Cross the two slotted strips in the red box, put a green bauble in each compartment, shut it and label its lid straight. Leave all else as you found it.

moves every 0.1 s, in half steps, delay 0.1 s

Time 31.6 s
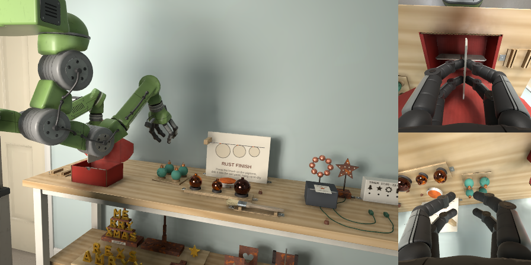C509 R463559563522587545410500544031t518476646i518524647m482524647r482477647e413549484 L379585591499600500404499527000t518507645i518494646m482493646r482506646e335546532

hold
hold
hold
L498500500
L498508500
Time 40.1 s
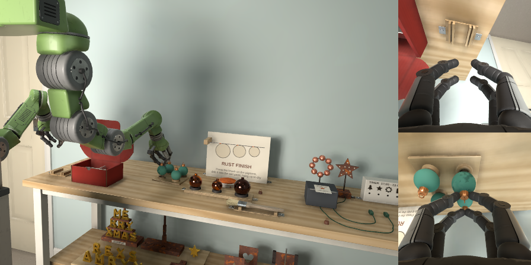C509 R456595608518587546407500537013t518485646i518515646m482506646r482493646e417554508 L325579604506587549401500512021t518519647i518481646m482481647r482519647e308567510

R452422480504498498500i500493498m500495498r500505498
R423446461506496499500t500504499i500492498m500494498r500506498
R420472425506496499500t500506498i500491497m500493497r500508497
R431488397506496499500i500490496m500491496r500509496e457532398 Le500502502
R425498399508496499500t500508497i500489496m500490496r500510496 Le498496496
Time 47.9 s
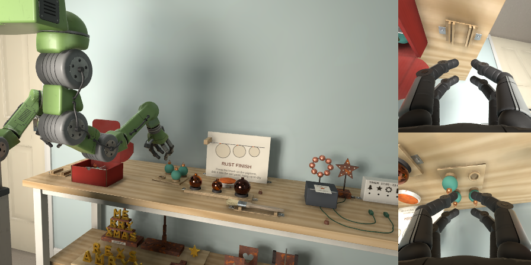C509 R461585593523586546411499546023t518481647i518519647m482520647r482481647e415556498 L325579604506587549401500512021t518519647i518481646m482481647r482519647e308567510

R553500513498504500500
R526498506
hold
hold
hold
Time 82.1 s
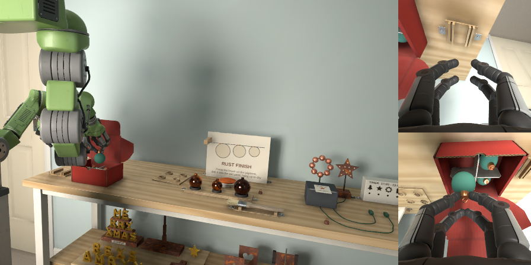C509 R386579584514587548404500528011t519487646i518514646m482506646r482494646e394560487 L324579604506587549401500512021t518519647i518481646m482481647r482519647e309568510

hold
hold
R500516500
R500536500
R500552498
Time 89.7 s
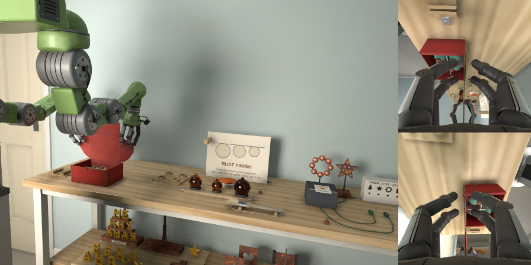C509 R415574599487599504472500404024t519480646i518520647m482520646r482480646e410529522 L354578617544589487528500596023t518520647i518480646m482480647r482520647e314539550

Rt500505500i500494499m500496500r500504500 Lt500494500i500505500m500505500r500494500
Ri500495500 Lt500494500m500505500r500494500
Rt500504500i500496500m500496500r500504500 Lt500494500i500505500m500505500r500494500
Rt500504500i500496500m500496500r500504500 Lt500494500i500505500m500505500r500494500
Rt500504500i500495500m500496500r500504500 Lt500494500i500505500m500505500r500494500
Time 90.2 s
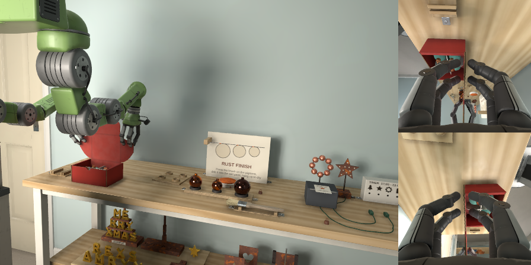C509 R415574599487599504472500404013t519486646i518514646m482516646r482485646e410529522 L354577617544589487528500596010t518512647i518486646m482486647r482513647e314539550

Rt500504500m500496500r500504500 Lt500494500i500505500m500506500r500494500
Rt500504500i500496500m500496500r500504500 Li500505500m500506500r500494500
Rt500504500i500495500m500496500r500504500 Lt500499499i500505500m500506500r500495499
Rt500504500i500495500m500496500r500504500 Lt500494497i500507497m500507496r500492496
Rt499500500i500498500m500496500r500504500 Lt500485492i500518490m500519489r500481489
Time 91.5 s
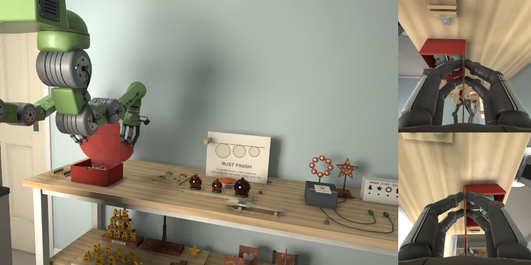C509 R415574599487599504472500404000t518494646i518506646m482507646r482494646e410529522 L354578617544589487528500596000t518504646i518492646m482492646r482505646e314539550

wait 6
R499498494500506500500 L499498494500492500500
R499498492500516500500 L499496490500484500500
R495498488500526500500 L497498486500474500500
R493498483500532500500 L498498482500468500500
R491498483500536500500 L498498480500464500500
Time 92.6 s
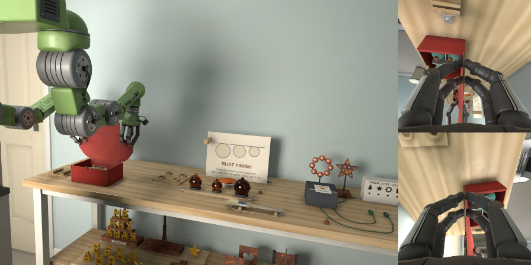C509 R414574598488599506459500409000t518494646i518506646m482507646r482494645e410530520 L353577615545589493514500599000t518505646i518492646m482492646r482505646e314542547

R491498483502538502500 L500498480500462500500
R491500485500538502500 L502498480498462500500
R491500485500538500500 L504500480498462500500
R489498487500540500500 L504500480500460500500
R487498487500540500500 L506500480500460500500
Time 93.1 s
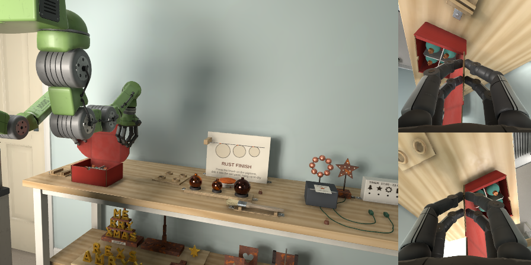C509 R413574595490599510432501427000t518493646i518506646m482507646r482494645e408535516 L353577611544589508481500598000t518505646i518492646m482492646r482505646e313551537

R487498487500538500500 L506498480500462500500
R487498489500538502500 L508498481500462498500
R485500491500538502500 L510498481500460498500
R485500493500538500500 L510498483500460500500
R485500493500538500500 L512500483498462500500
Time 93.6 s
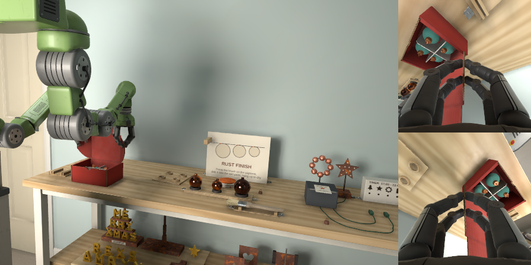C509 R409574592494599512411500455000t518493646i518506646m482507645r482494645e405539513 L355577607539589524448500585000t518505646i518492646m482492646r482505646e313557527

R485500493500540500500 L511500485498462500500
R485498493500540500500 L513500485500462500500i500530481r500471482
R484498495502538500500 L513498485500462500500
R482498494502538500500 L513498485500462500500
R483500492504538500500t501521488i499470482m499472483r499528482 L513500485502462498500
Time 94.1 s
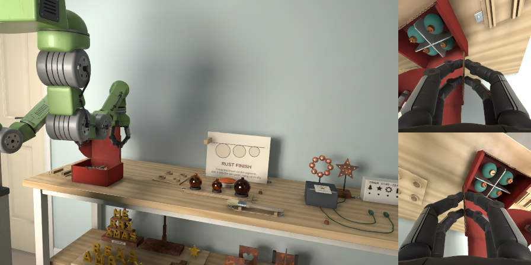C509 R406574591499599514401501488000t518493646i518506646m482507645r482494646e403542512 L357577604529589535422500563000t518505646i518492646m482493646r482505646e315561520

R483502490506538501500 L516502483506462497500
R481506488512536499500 L514504479510464495500
R482508482518532498500 L510508475515466493500
R480512476524528496500 L506512472521470492500
R482516472529520495500e487536425 L503518470527478488500e489520465
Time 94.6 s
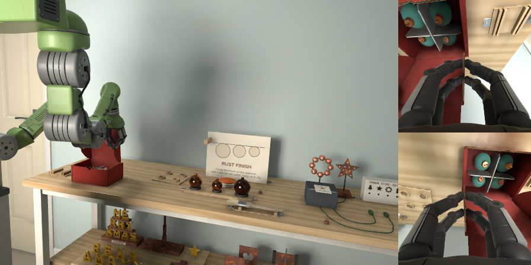C509 R402575589505597523402501520000t519494646i518506646m482507645r482494646e399549507 L360579600518584551406499535000t518505646i518492646m482493646r482505646e316565512

R485522469533514493500 L499522470533486487500e457536422
R487524469537508491500 L495524469537492487500
R489528469539504489500 L495526471537496487500
R491530471539500489500 L494528475537498487500
R492534473537500489500 L494532477537500487500
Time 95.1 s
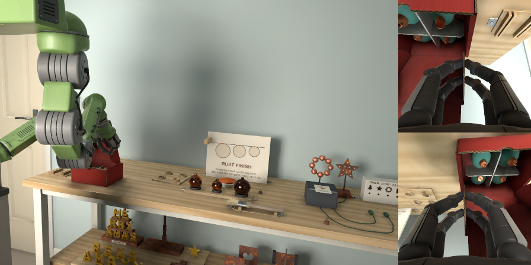C509 R399581582515585551404500529000t519494646i518506646m482507645r482494646e397562485 L359584594520563575403501525000t518505646i518492646m482493646r482505646e305573493

R492532475535500489500 L494530479537502489500
R494530477533500489500 L496528482535502491500
R496524482527500492500 L497522486527500492500
R497518488521498494500 L499516490519500494500
R499510494 L501510494
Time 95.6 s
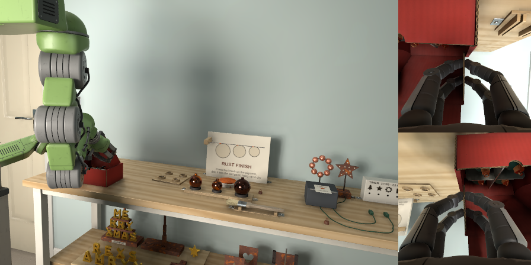C509 R397587577521567571404499529000t519494646i518506646m482507645r482494646e400571463 L358590590524539589403501526000t518505646i518492646m482493646r482505646e293574478

R498504498504500498500 L500504498
hold
L500500500500500500500
R500500500
hold
Rt500516491i499477487m499478487r499522487 L500498498
Rt500506498i500492497m500492497r500508497
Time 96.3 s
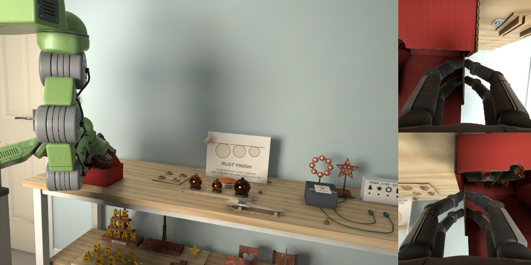C509 R397588577522565573404499529000t519494646i518506646m482507645r482494646e401571460 L358591590525536590403501526000t518505646i518492646m482493646r482505646e291574477

Rt500499500i500501500m500501500r500499500
Rt500499500i500501500m500501500r500499500
Rt500499500i500502500m500502500r500499500
Rt500499499r500499499
Rt500495500i500507500m500505500r500495500
Rt500488499i500512500m500511500r500487500
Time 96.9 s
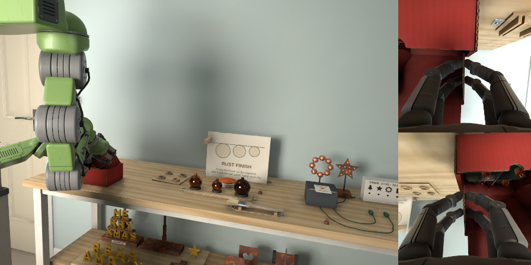C509 R397588577522564573404499529003t519490646i518509646m482509646r482490646e401571460 L358591590525536590403501526000t518505646i518492646m482493646r482505646e291574477

Rt500481499i500516500m500517500r500482500
Rt500483499i500516500m500517500r500483500
Rt500491500r500490500
Rt500498501
hold
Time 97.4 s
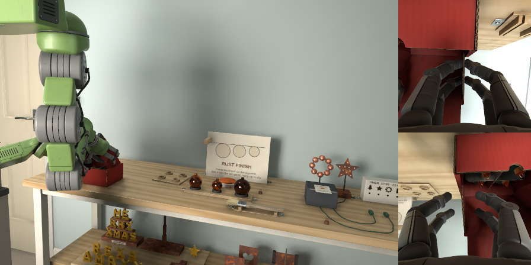C509 R397588577522564573404499529043t519470646i518528646m482529646r482471646e401571460 L358591590525536590403501526000t518505646i518492646m482493646r482505646e291574477

hold
R498496496
R496484482
R493472465
R502464454
R521462450
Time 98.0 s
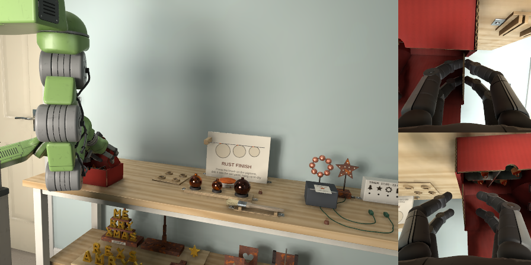C509 R396586574522564573404499529043t519470647i518530646m482530646r482471646e402571458 L358591590525536590403501526000t518505646i518492646m482493646r482505646e291574477

R555464447498496496500
R579462449497488488500
R566444460495472471500e486476459 Le500502500
R534422475492458457500e487474489
R507418491489452449500e495476514 Le500496500
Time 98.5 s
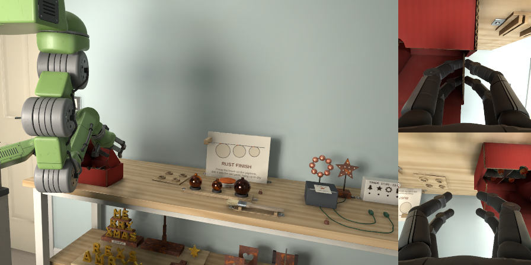C509 R409575562520564574402509519043t519470647i518530646m482530646r482470646e401567445 L359591590525536590404501526000t518505646i518492646m482493646r482505646e291574477

R492424503489450447500e499478528 Le500500500
R476440516489448447500
R467450527491448445500
R460462539491448445500
R452472548491448445500
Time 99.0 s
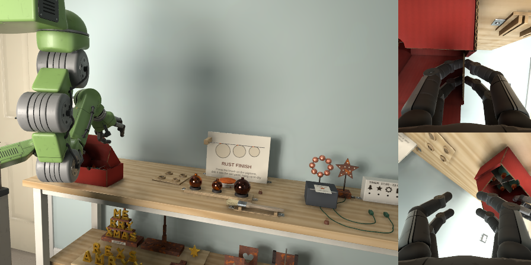C509 R406557563516562577418552474043t519470647i518530646m482530646r482470646e401562452 L358591590525536590403501526000t518505646i518492646m482492646r482505646e291574477

R447480555493450445500
R444486559495450447500
R442488559495450449500
R447492549494454453500
R458508522495466465500
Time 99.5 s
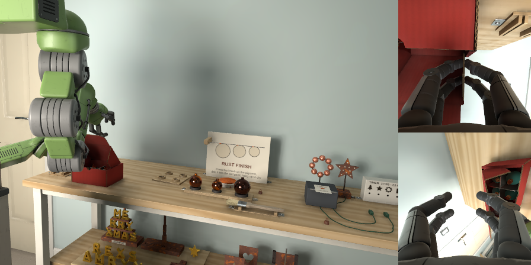C509 R393552578511561578469577444043t519470647i518530646m482530646r482470646e399558467 L358591590525536590403501526000t518505646i518492646m482492646r482505646e291574477

R468524493498480478500
R478540472 Lt500479488i500530480r500472483
R485548465502496498500m500501501
R489550469504498500500
R490546477506500501500m500504501
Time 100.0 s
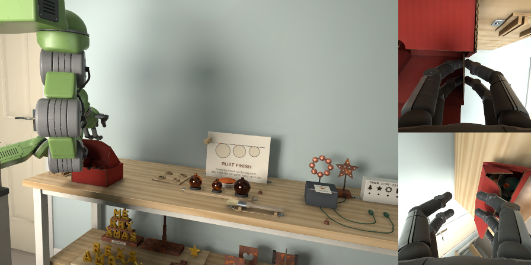C509 R385558577508561579494579439043t519470647i518530646m482527646r482470646e400560465 L358591590525536590403501526000t518505646i518492646m482493646r482505646e291574477

R495530488m500505501
R498514496i500501500
Rm500505501
hold
Ri500502501
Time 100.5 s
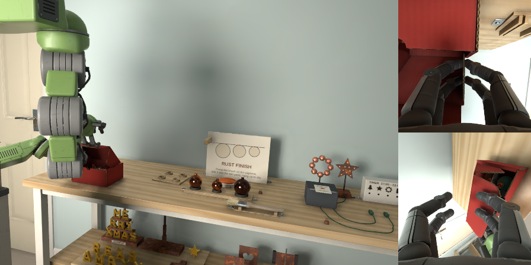C509 R384564575508559580494581441043t519470647i518529646m482528647r482470646e401562459 L358591590525535590403501526000t518505646i518492646m482493646r482505646e291574477

Rm500505500 Lt500484491i500524486m500523487r500478488
Lt500494498i500509497m500509497r500492497
Lt500501500i500499500m500499500r500501500
Ri500501500 Lt500501500i500499500m500499500r500501500
R500502498502500500500m500504500 Lt500501499i500498499m500499499r500501499
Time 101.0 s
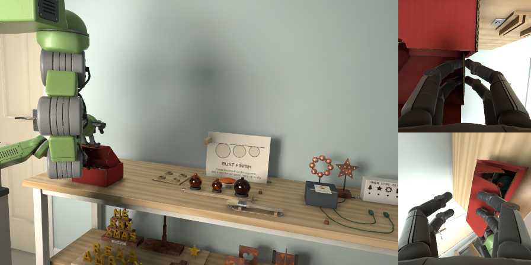C509 R384564574508559580494581441044t519470647i518530647m482530647r482470646e401562459 L358591590525535590404501526000t518506647i518491646m482491646r482506647e291574477

Ri500500499 Lt500501499i500498499m500499499r500502499
Lt500506499i500494500m500495500r500506500
Ri500499500m500502500 Lt500511499i500491500m500490500r500511500
R500500498m500501500 Li500493501m500492501r500509501
Lt500505500m500496500
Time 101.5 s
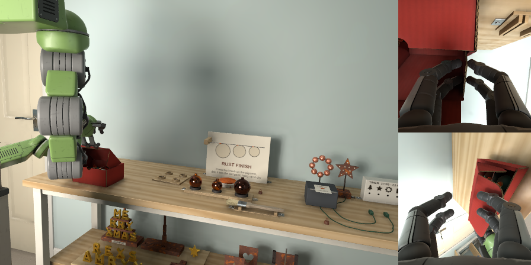C509 R384565574508559581494581442044t519470647i518530646m482532647r482470646e402562459 L358591590525536590403501526012t518514646i518486646m482486646r482513646e291574477

Rm500501500 Lt500500501
Rm500499500
Lt500499500
hold
L498498496
L494492479
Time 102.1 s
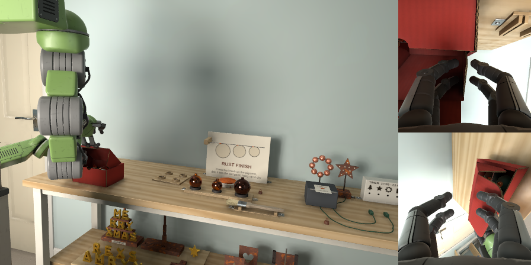C509 R384565574508559581494581442044t519470647i518530647m482530647r482470646e402562459 L358591590525536590403501526020t518518647i518482646m482482646r482518647e291574477

L487484461
L472480453
L453478460500502502500
L427482485499506510500
L413482512496510520500
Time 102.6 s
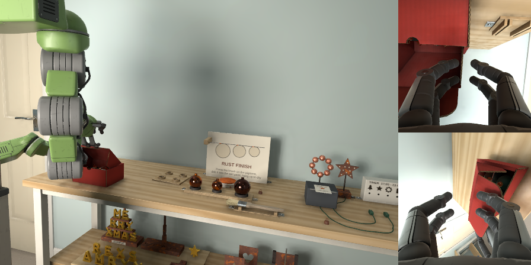C509 R384565574508559581494581442044t519470647i518530647m482530647r482470646e402562459 L353587582525536590404501527020t518518646i518482646m482482646r482518647e284571470

L435474530493518535500
L473466536490528549500
L504464541487536559500
L516466542484540565500
L522466542484542565500
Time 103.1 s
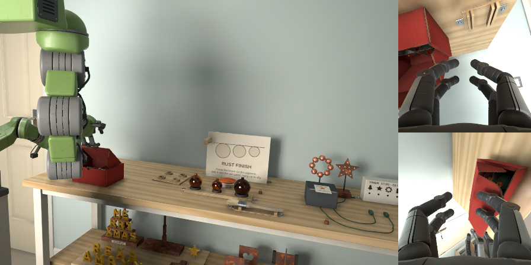C509 R383565574508558581494581442044t519470647i518530647m482530647r482470646e402562459 L341581588527551581415473545020t518518646i518482646m482482646r482518647e295570469

L522466540482544563500
L523464538482548561500
L523464538481552559500
L523466538479556554500
Rm500502500 L523466538477558550500
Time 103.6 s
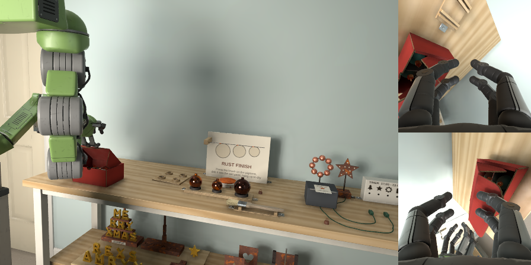C509 R384565574508559581494581442044t519470647i518530647m482529647r482470646e402562459 L346573598521576562464447577020t518518646i518482646m482482646r482518647e308567500

L525470532478560546500
L530476525478564542500
L533486513476566538500
L536494503475568536500
L539502493473568530500
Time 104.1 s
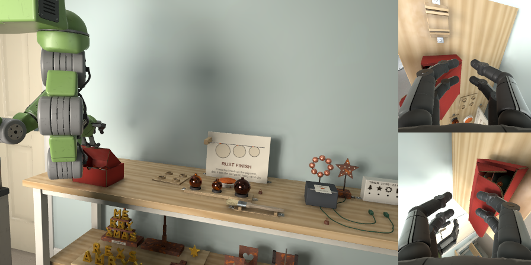C509 R384565574508559581494581442044t519470647i518530647m482530646r482470646e402562459 L353567606513593535529463588020t518518646i518482646m482482646r482518647e319550524

L543508486474570526500
L546514480472572520500
L546516478471572515500
L546516476469572509500
L546516476467572505500
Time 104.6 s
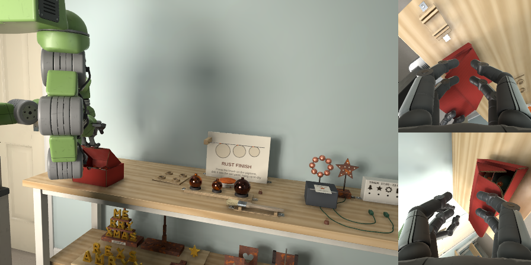C509 R384565574508559581494581442044t519470647i518530647m482530646r482470646e402562459 L364569602505600505582493557020t518518646i518482646m482482646r482518647e327533535

L544518476468572503500
L544518478466570501500
L544516478466566499500e550458551
Rm500502501e500496502 L542512480468562497500e550476547
L534510483476550496500
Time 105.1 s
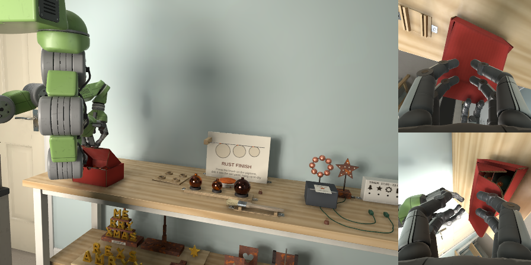C509 R384565574508559581494581442044t519470647i518530647m482530646r482470646e402562459 L375574596495596474600505498020t518518646i518482646m482482646r482518647e338518547

L523504488482536496500
L511504491490520497500
hold
L498500496
Rm500501500
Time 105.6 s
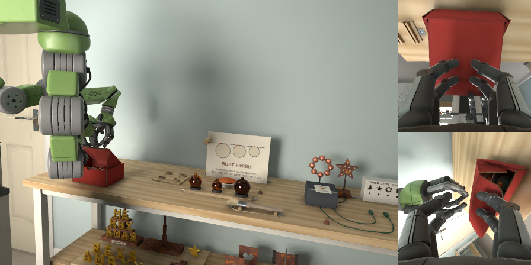C509 R384565574508559581494581442044t519470647i518530647m482530647r482470646e402561458 L381575593488592463595500470020t518518646i518482646m482482646r482518647e345514552

L498500498500500500500m500500501
Rm500501499 Lt500507502i500493502m500493502r500507501
Lt500532504i500468504m500469504r500532503
L498498498t500556497i500439495m500439495r500561495
Lt500568482i500433485m500433485r500567485
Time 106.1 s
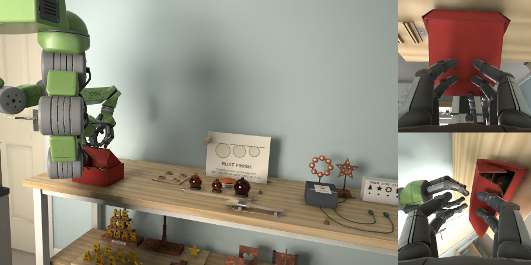C509 R384565574508559581494581442044t519470647i518530647m482530646r482470646e402561458 L381576593488592463595500470040t518529649i518472649m482473649r482527649e345514552

Lt500549479i500446478m500445478r500555478
Lt500527484i500470483
Lt500511492
Li500495496
hold
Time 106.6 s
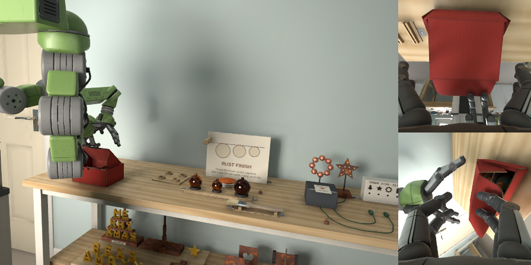C509 R384565574508559581494581442044t519470647i518530647m482530646r482470646e402561458 L381575593488592463595500470126t518596633i518399630m482399630r482601630e345514552

Rm500502501 Lt500500498
Lt500500499
L498510496502500498500
L498528496506500497500
L497540494508500497500
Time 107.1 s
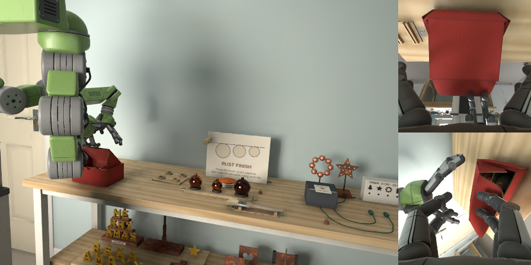C509 R384565574508559581494581442044t519470647i518530647m482530647r482470646e402561458 L381576593488592463595500470126t518601627i518398629m482398629r482602629e345515552

L496542496510500497500
L498540496
L498538496
Rm500501500 L498532498502500500500
L498530498
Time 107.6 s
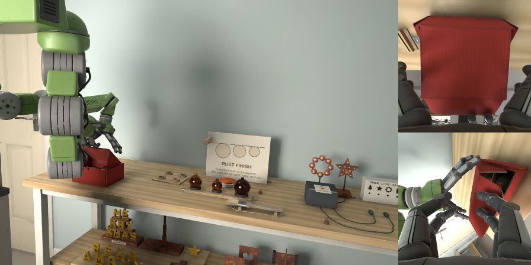C509 R384565574508559581494581442044t519470647i518530647m482530647r482470646e402561458 L381587593490594468595500470126t518601627i518398629m482398629r482602629e344526549

L498520498
hold
hold
hold
hold
Lt500496503i500505503m500504503r500496503
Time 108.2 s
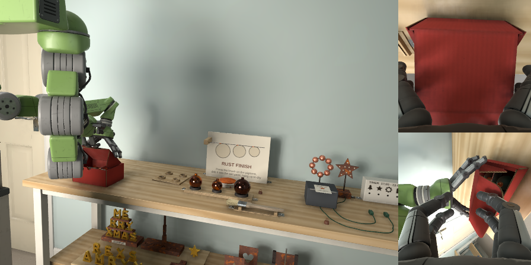C509 R384565574508559581494581442044t519470647i518530647m482530647r482470646e402561458 L381591593490595469595500470126t518601627i518398629m482398629r482602629e343529548

Lt500490508i500511506m500511506r500489506
Rm500501499 Lt500488510i500513509m500513508r500487508
Lt500488509i500513508m500499499r500502498
Lt500500499i500501501m500502501r500498501
Lt500499500i500505502m500510506r500491506
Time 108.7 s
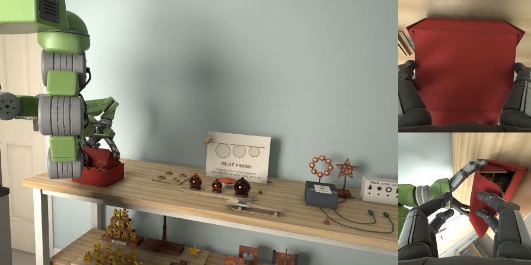C509 R384565574508559581494581442044t519470647i518530647m482530646r482470646e402561458 L381591593490595469595500470126t518590636i518410637m482404633r482596632e343529548

Lt500498500m500512507r500488507
Rm500501501 Lt500494504i500508504m500511507r500488507
Lt500494504i500508504r500487507
Lt500493504i500509504m500512506r500487507
L498498500t500493504i500511505m500514507r500486508
Lt500492504i500512506m500515508r500485508
L498496500t500491505i500513507m500515508r500483509
